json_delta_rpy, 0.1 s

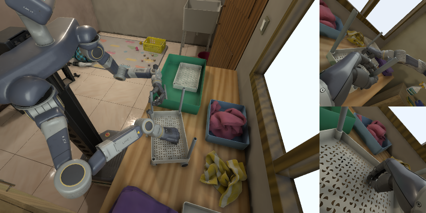R 574 -126 60, 13 2 -99, 95 27 13, 0, tips 16 43 123, 24 51 125, 7 51 125, -10 41 63, -21 40 57. L 442 35 173, -44 -89 -13, -90 44 4, 9, tips 15 -34 124, 24 -58 125, 6 -59 126, -10 -41 63, -21 -39 57. Base. Camera 547 -509 788, -7 64 -76, 99 12 1

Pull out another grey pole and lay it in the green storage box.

{"left": {"position": {"x": 0.5, "y": 0.9, "z": 4.1}, "grip": 0.00}}
